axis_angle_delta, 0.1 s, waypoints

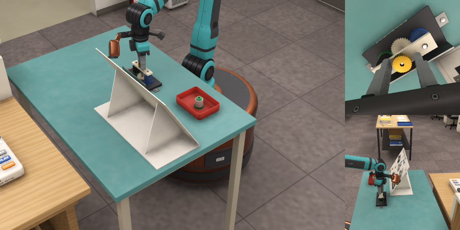R 459 -74 882, 0 0 -100, 73 68 0, 38. Base. Camera 1883 824 2012, -68 -36 -64, -46 89 -1

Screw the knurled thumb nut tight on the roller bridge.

position: 0.0 0.0 0.1; rotation: 0.00 0.00 1.00 58.0
base: 0.0 0.0 0.0
